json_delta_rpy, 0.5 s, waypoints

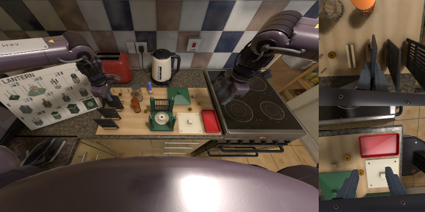R 433 -299 223, -1 0 -100, -100 -1 1, 48. L 475 269 161, 0 0 -100, -99 14 0, 5. Base. Head 0 57. Camera 126 1 628, 54 0 -84, 0 -100 0

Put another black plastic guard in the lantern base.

{"right": {"position": {"x": 0.2, "y": -1.5, "z": -0.4}, "rotation": {"roll": 0.1, "pitch": 0.0, "yaw": 0.0}}, "left": {"position": {"x": -41.7, "y": -138.7, "z": 91.0}, "rotation": {"roll": 0.0, "pitch": -0.2, "yaw": -35.5}, "grip": 0.00}, "base": {"forward": -0.1, "left": 0.0, "turn_left": 0.0}, "head": {"pan": 0.1, "tilt": -0.1}}
